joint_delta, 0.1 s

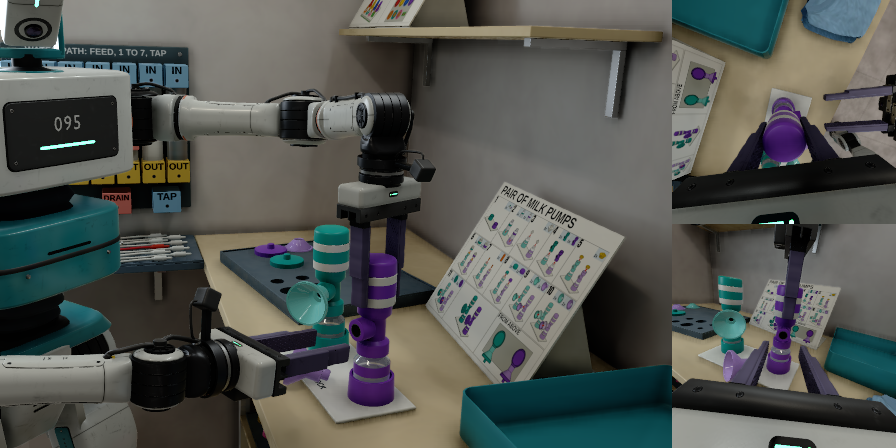R joints 45 29 -64 82 -46 27 -86, 549 71 119, 30 94 -13, 95 -30 0, 56. L joints 91 25 -82 66 87 -97 25, 578 170 173, 1 -1 -100, -27 -96 1, 59. Torso joints 379. Base. Camera 999 -733 529, -46 85 -25, 87 49 3

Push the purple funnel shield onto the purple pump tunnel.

R506488496488498499502500 L490495496490499505496487
